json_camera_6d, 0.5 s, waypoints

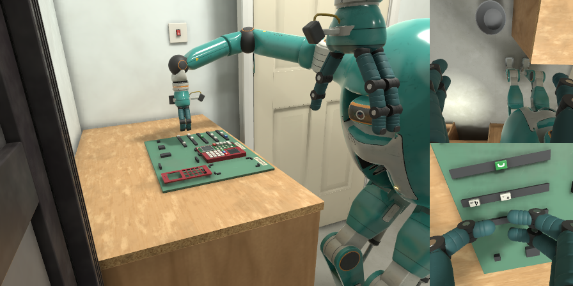R -112 -47 1066, 7 96 27, 21 25 -95, 13, tips 0 -16 130, 12 15 130, -12 14 130. L 203 -50 443, 5 94 34, -31 -31 90, 126, tips 0 75 145, 12 -74 147, -12 -74 147. Base. Camera 354, -5 -94 -33
{"right": {"position": [-0.112, -0.047, 1.066], "rotation": [0.976, -0.118, 0.184, 0.209, 0.252, -0.945], "gripper": 0.013, "thumb": [0.000, -0.016, 0.130], "index": [0.012, 0.015, 0.130], "middle": [-0.012, 0.014, 0.130]}, "left": {"position": [0.203, -0.050, 0.443], "rotation": [-0.951, 0.147, -0.274, -0.307, -0.305, 0.902], "gripper": 0.126, "thumb": [0.000, 0.075, 0.145], "index": [0.012, -0.074, 0.147], "middle": [-0.012, -0.074, 0.147]}, "base": [0.000, 0.000, 0.000]}

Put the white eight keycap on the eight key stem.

{"right": {"position": [-0.146, -0.046, 1.091], "rotation": [0.976, -0.113, 0.185, 0.209, 0.257, -0.944], "gripper": 0.013, "thumb": [0.000, -0.016, 0.129], "index": [0.012, 0.015, 0.131], "middle": [-0.012, 0.014, 0.130]}, "left": {"position": [0.203, -0.050, 0.443], "rotation": [-0.951, 0.147, -0.273, -0.306, -0.305, 0.902], "gripper": 0.126, "thumb": [0.000, 0.075, 0.145], "index": [0.012, -0.074, 0.147], "middle": [-0.012, -0.074, 0.147]}, "base": [0.000, 0.000, 0.000]}
